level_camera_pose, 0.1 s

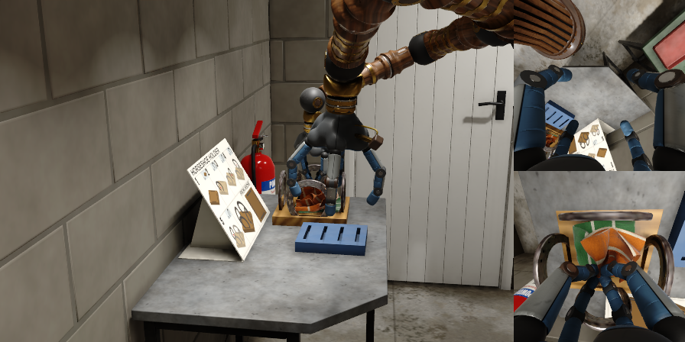R 177 563 1963, 2 99 12, -83 8 -55, 2, tips 0 -14 178, 14 2 177, 2 8 180, -13 1 180. L 154 380 1227, -6 99 10, -21 8 -98, 137, tips 0 79 179, 79 0 179, 0 -78 179, -79 0 178. Base. Camera 682, -1 26 97, 100 3 0
R544641741502599512417508445002t500500500i500500500m500500500r500500500 L538595557494599510479508402137t500500500i500500500m500500500r500500500 B500500500

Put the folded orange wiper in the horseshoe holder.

R545645745503599515417511446000t500514492i483498490m498475483r525499484 L538595557494599510479508403138
